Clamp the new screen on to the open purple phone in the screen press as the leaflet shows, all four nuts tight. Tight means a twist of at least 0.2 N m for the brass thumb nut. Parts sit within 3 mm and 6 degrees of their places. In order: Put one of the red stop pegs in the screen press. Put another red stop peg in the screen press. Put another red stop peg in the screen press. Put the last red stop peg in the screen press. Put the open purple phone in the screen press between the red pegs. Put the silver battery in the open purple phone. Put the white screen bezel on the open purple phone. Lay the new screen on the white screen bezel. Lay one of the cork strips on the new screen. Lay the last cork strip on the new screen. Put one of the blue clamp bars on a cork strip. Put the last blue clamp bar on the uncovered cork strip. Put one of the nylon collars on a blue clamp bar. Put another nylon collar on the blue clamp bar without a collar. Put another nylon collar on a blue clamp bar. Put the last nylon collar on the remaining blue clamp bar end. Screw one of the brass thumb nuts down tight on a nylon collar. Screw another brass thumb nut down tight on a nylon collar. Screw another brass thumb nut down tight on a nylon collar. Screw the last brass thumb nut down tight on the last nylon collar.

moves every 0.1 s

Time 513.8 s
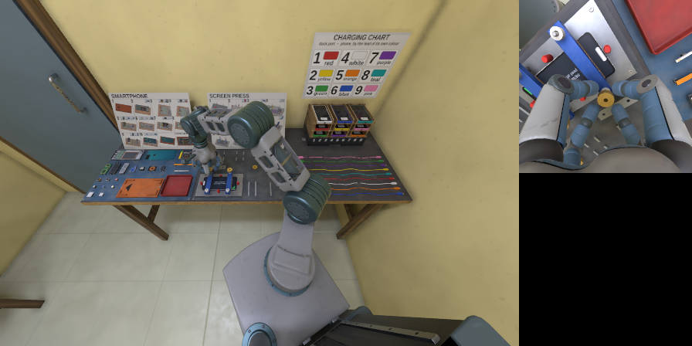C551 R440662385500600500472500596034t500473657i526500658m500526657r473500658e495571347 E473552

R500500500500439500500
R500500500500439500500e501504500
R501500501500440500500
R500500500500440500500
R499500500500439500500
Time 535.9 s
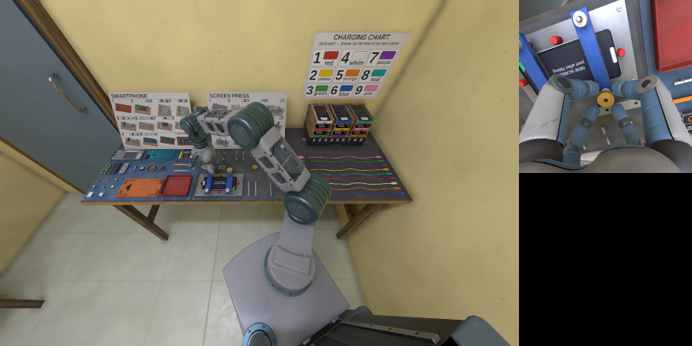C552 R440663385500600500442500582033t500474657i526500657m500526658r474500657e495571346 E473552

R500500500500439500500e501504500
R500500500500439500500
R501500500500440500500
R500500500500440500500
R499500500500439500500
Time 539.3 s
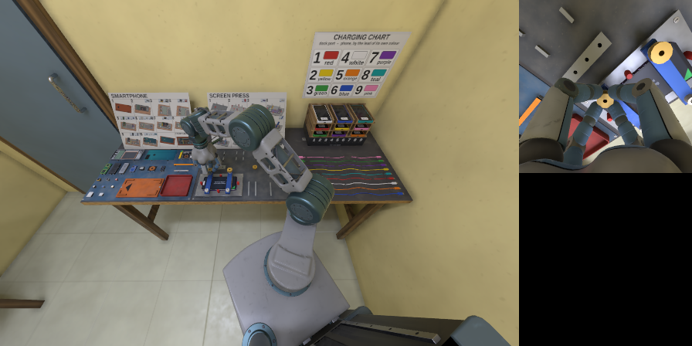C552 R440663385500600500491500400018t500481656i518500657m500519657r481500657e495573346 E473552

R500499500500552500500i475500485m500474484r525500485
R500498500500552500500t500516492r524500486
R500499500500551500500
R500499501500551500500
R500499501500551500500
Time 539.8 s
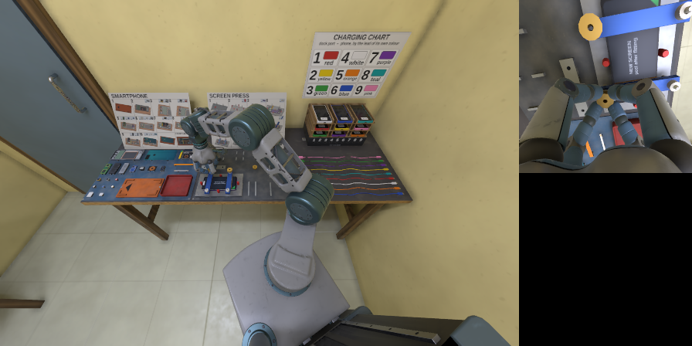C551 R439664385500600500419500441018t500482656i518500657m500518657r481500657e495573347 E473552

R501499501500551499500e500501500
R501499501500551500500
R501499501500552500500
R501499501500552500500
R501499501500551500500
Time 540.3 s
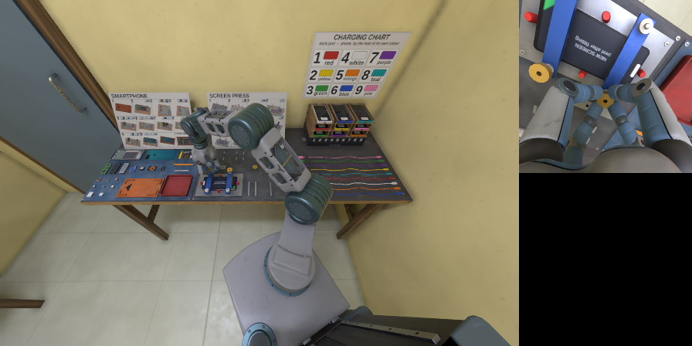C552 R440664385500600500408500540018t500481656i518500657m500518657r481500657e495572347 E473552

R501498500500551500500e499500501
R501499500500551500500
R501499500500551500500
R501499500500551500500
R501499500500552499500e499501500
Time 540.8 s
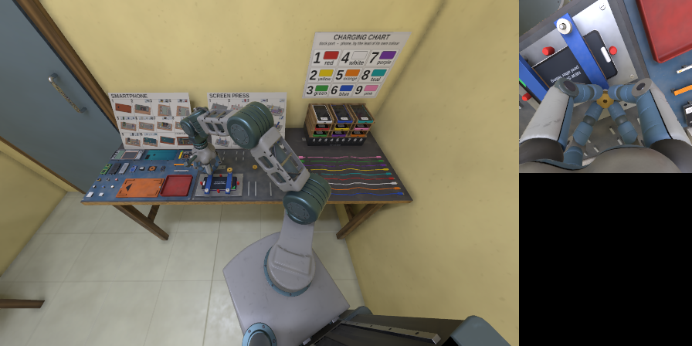C552 R439664385500600500478500598018t500481656i518500657m500518657r481500657e495571347 E473552

R501499500500550500500
R501499500500539500500
R501499500500528500500
R501499500500523500500
R501499500500522500500
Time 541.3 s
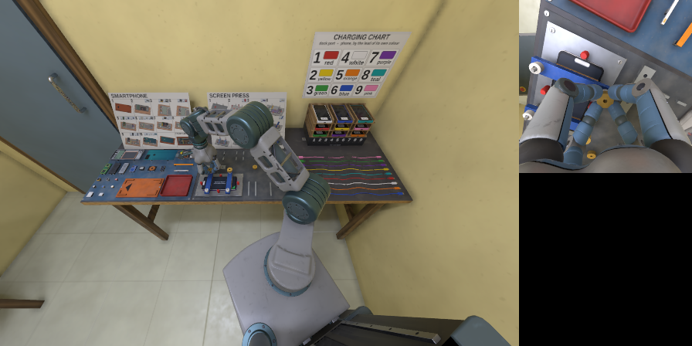C552 R439663385500600500534500594018t500481656i518500657m500518657r481500657e494571347 E473552

R501499500500521500500
R501499500500521500500
R501498500500516500500
R501499500500511500500
R501499500500508500500
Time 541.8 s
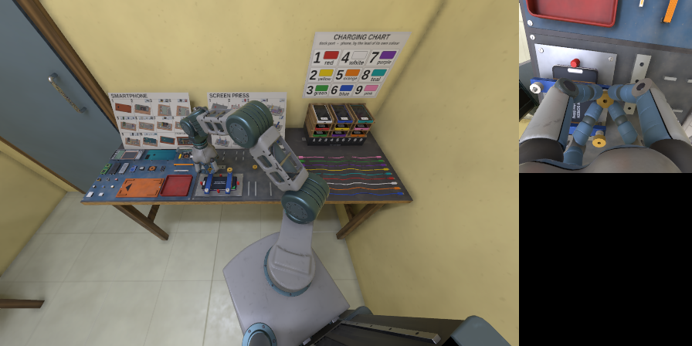C552 R439664385500600500562500578018t500481656i518500657m500518657r481500657e494570347 E473552

R501499500500508500500
R500500500500500500500
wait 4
Rt500514492i476501486m501475485r523501486
Rt500507497i488500494m500488494r511500494
Rt500499500i501500500m500501500r499500500
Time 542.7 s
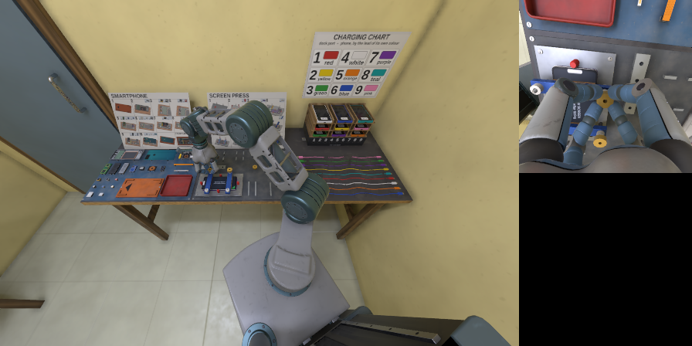C552 R439664385500600500563500578018t500481656i518500657m500518657r481500657e494570347 E473552

Rt500498500i502500500m500502500r498500500
Rt500496500i504500500m500504500r496500500
Rt500493500i507500500m500508500r493500500
Rt500493500i508500500
Rt500496500i505500500
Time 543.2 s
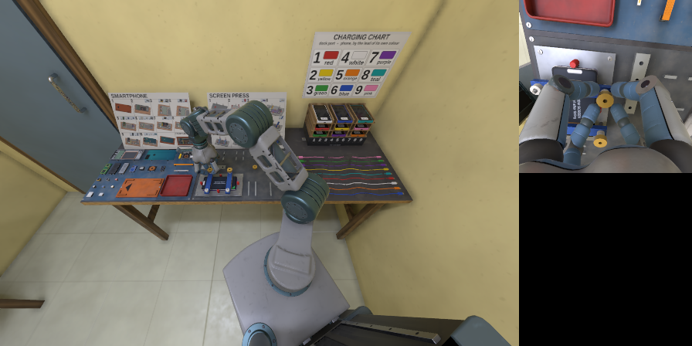C552 R439664385500600500563500578033t500473657i525500657m500526657r474500657e494570347 E473552

Rm500502500
R500499500t500500501
hold
R501494500
R501488500500499500500
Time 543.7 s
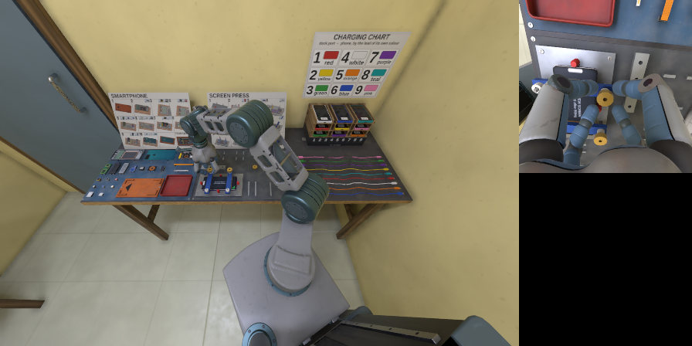C552 R440662385500600500563500578037t500472658i528500657m500528657r472500657e494570346 E473552

R512481503500492500500i500500501
R528476507500480500500
R544479512500470500500
R553488514499463500500
R557497515499460499500
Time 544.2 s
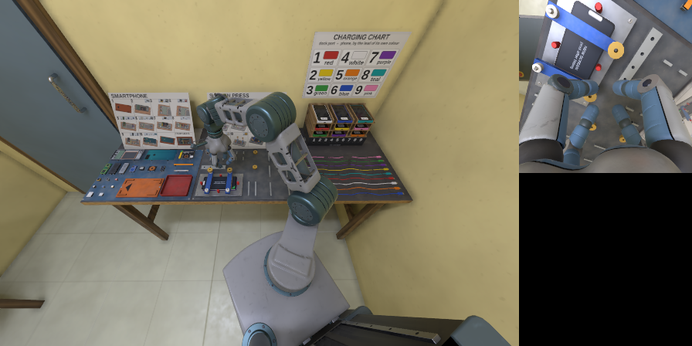C552 R459653390500600500520500598037t500472658i528500658m500528657r472500657e507564345 E473552

R558500515500459499500
R558502515500459500500
R557506515500460500500e533500499
R552516514499464499500e527505502
R544526511500469499500
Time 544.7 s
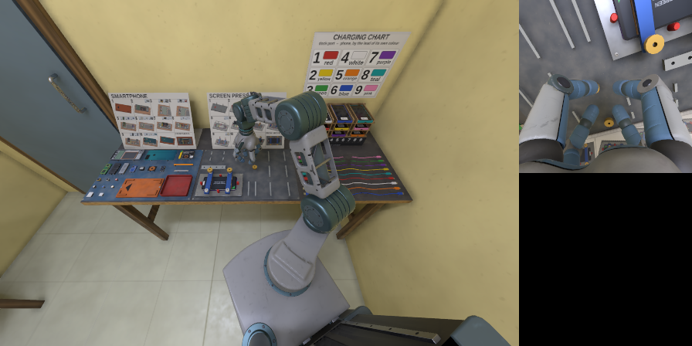C551 R486656398500600500456500590037t500472658i528500658m500528657r472500657e525562344 E473552

R529529508500478500500
R514524504500490500500
R504515501500497500500
hold
hold
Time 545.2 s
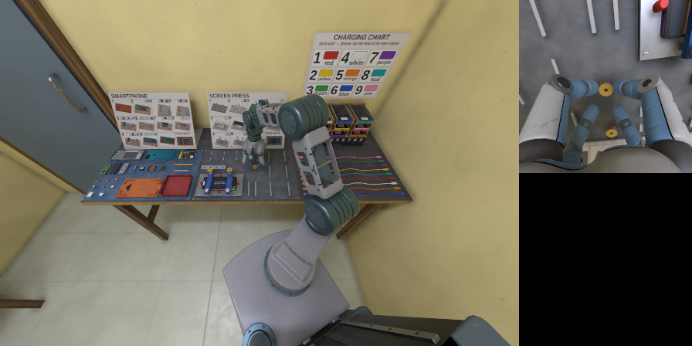C552 R494667400500600500439500579037t500472658i528500658m500528657r472500657e527565347 E473552

R500500500
R499503500
R499507500
R499513500
R500517500
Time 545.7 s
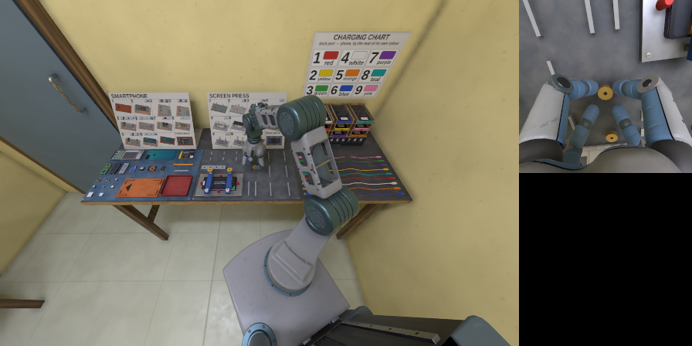C552 R494671400500600500439500579037t500472658i528500658m500528657r472500657e527566348 E473552

R500515501
R500511500
R500505500
hold
hold
Rt500505500i494500500m500495500r504500501
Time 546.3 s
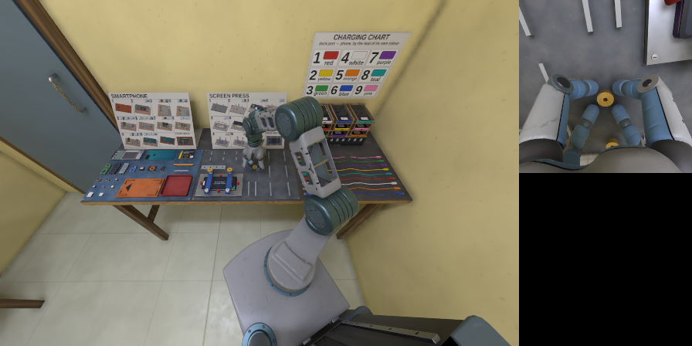C552 R494675400500600500439500579036t500472658i527500658m500528657r472500657e526568350 E473552

hold
Rt500506499i494500499r504500500
Rt500506500i494500500m500495500r506500500
Rt500505500i494500500m500495500r506500500
Rt500505500i495500500m500495500r505500500
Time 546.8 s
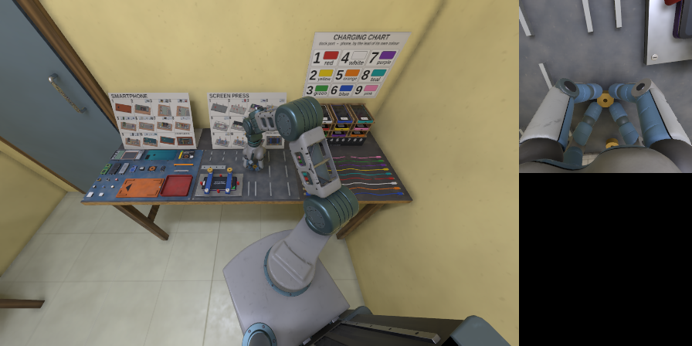C552 R494675400500600500439500579022t500480658i520500658m500521658r479500658e526568350 E473552

Rt500502499i497500498m500497499r503500498
Rt500505497i491500495m500492496r509500495
Rt500509495i485500492m500486493r514500493
Rt500510495i484500492m500485492r515500492
R500499500
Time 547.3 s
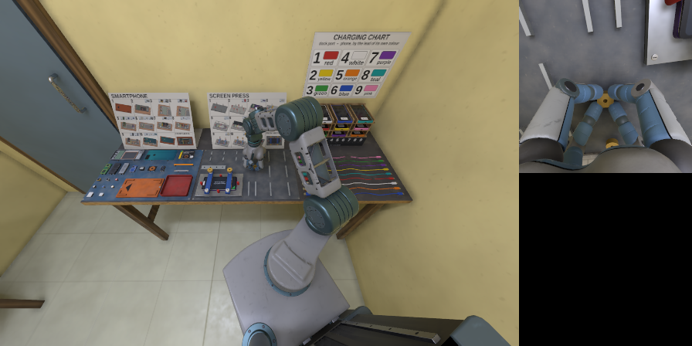C552 R494675400500600500439500579019t500482657i518500657m500520657r480500657e526568350 E473552

R500491500500499500500
R499481498500496500500r514500493
R494470492500484500500
R489464486500470500500
R486471482500461499500
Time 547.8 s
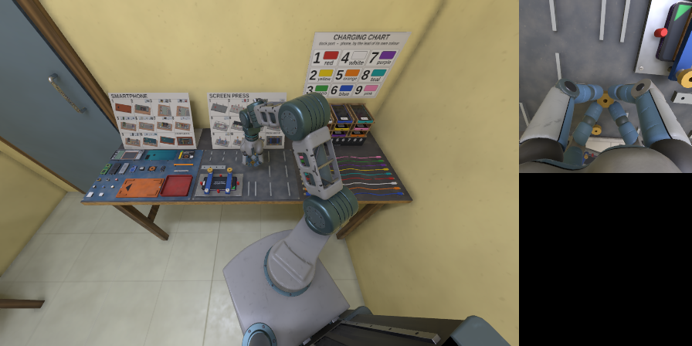C551 R491662396499600500418499557019t500482657i518500657m500520657r480500657e527563345 E473552

R485483480500456499500
R484493479500454500500e498496487
R484498478499453500500e498500489
R485499478499453500500
R484500479500454500500
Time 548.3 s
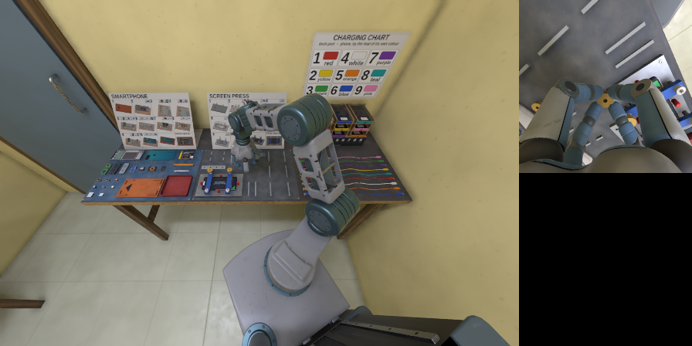C552 R483659384500600500403500476019t500482657i518500657m500520657r480500657e526561338 E473552

R484500479500454500500
R484500478500454500500
R484500478500453500500
R484500479500453500500
R485500479499454500500
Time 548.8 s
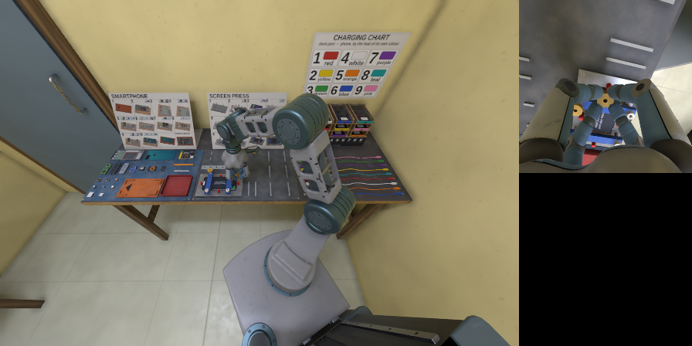C552 R475659374500600500448500415019t500482657i518500657m500520657r480500657e523558333 E473552

R485500478499454500500
R484499478500453500500e495500491
R484499479500454500500e496501491
R485500480500456500500
R486501482500459500500
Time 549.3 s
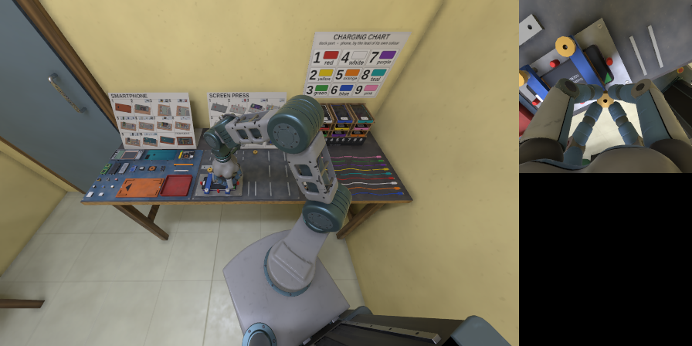C552 R466659362500600500536500407019t500482657i518500657m500520657r480500657e520558329 E473552

R490503486500469500500
R494504491499481501500
R497504496499491501500
R499502499500497500500
hold
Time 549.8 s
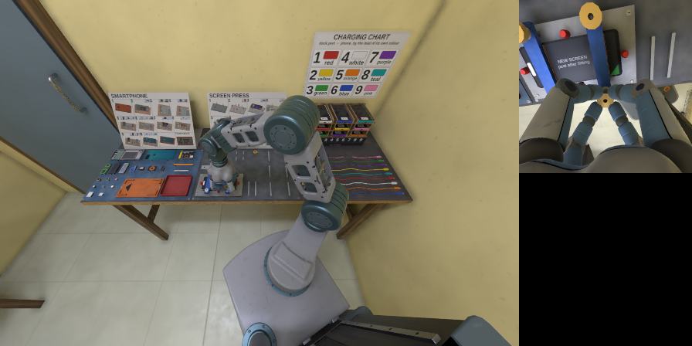C552 R464660358500600500559500419019t500482657i518500657m500520657r480500657e518558329 E473552

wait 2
R501500501
R501502501
R501503501
R500503500
R500503500
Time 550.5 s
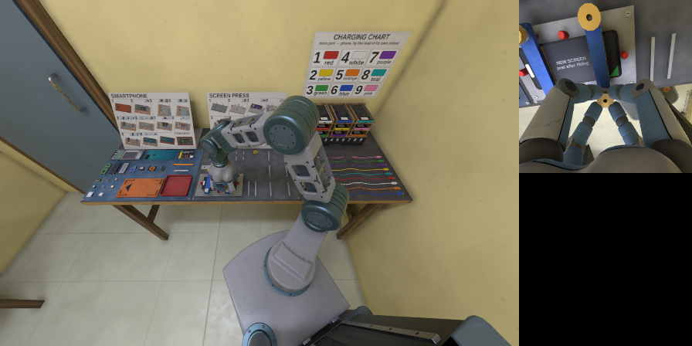C552 R464661359500600500559500419019t500482657i518500657m500520657r480500657e517558329 E473552

R500503500
hold
hold
R500500500500522500500i484500491m500484492r515500493
R501500500500545500500t500510495i483500491m500483491r516500492
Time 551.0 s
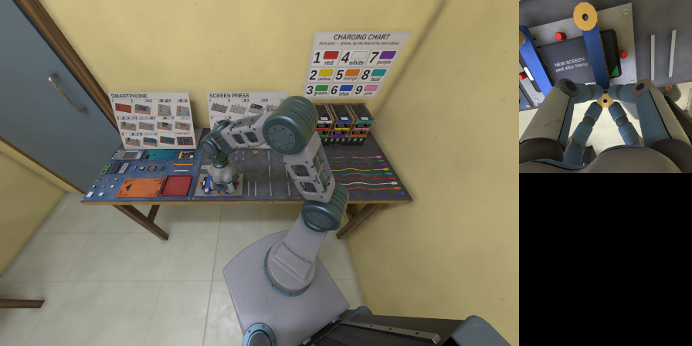C552 R464662359500600500549500413019t500482657i518500657m500520657r480500657e517558329 E473552

R501500500500556500500
R501500500500558500500e501503499
R501500500500560500500
R501500500500560500500
R501500500500560499500
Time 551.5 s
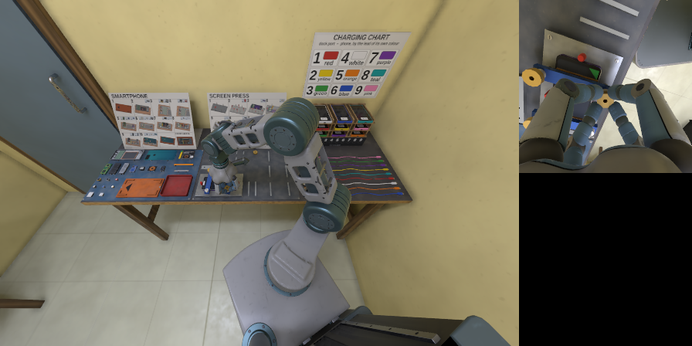C551 R464662358500600500457500410019t500482657i518500657m500520657r480500657e518559329 E473552

R501500500500560499500
R501500500500561500500e501504499
R501500500500561500500
R501500500500560500500
R501500500500560500500
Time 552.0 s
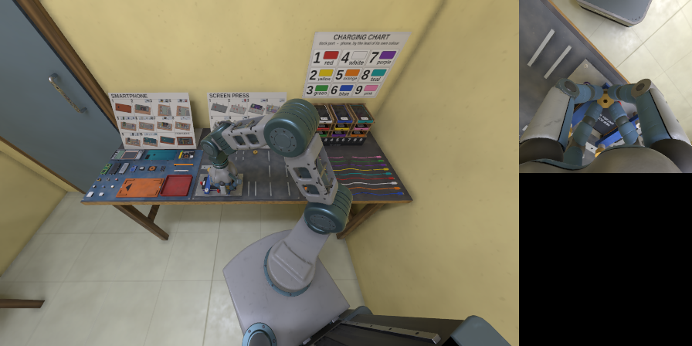C552 R464662358500600500400500509019t500482657i518500657m500520657r480500657e518559328 E473552

R501500500500560500500
R501500500500560500500e500504499
R501500500500560500500
R501500500500560500500
R501500500499560500500
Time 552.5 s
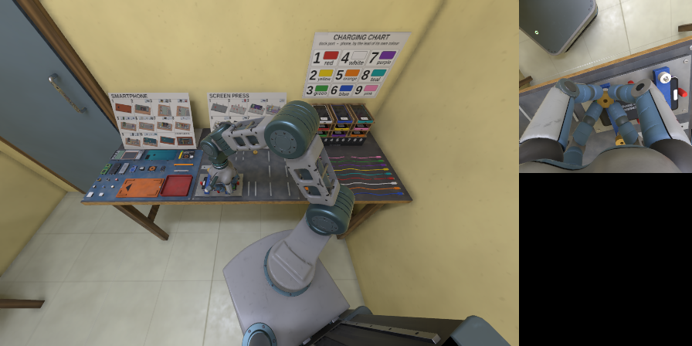C552 R464662358500600500463499593019t500482657i518500657m500520657r480500657e518560328 E473552

R501500500499561500500
R501500500500560500500
R501500500500560499500e501504498
R501500500500560499500
R501500500500560500500
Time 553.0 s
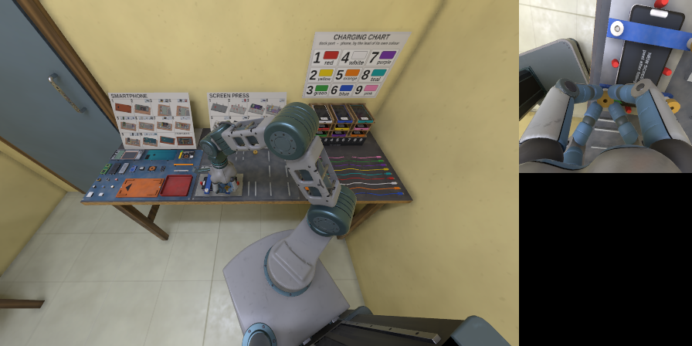C551 R463662358500600500567500574019t500482657i518500657m500520657r480500657e518561328 E473552

R501500500500560500500
R501500500500560500500
R501500500500560500500
R501500500500556500500e502503498
R501500500500536500500
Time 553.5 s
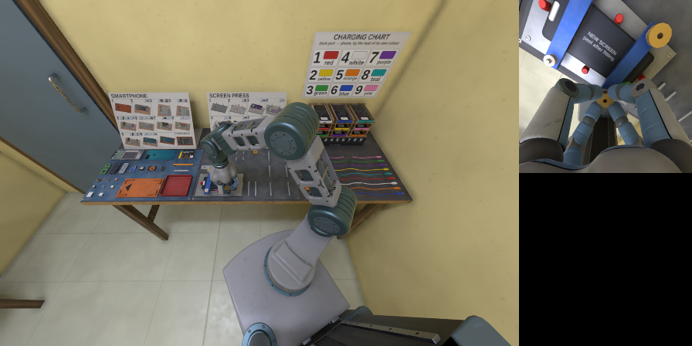C552 R464662358500600500597500476019t500482657i518500657m500520657r480500657e518561327 E473552

hold
R500500500500502500500
hold
hold
R500500500500498500500t500508496i487500493m500487493r512500494
